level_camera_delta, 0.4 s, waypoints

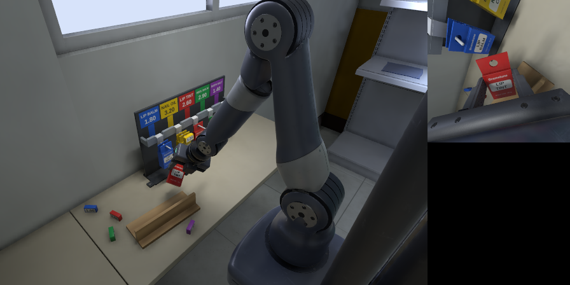R -103 591 649, -48 80 35, 87 48 10, 49. Base. Camera 737, 1 59 80, 100 -2 0

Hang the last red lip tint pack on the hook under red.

R574492570554469499496 B500500500
